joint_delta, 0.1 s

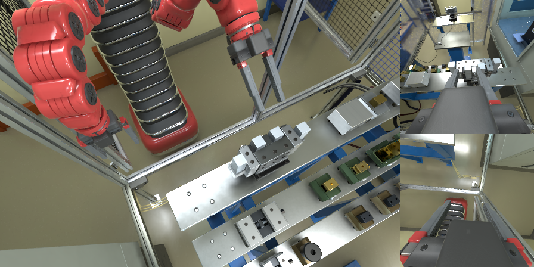R joints -52 32 34 5 -5 -37 -18, 655 -170 261, 0 0 -100, 0 -100 0, 80. L joints 18 17 -26 26 -39 -33 -20, 777 181 388, 81 0 -58, 0 -100 0, 40. Torso joints 857. Camera 955 -50 804, -39 14 -91, 45 89 -5

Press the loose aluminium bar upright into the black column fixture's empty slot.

done
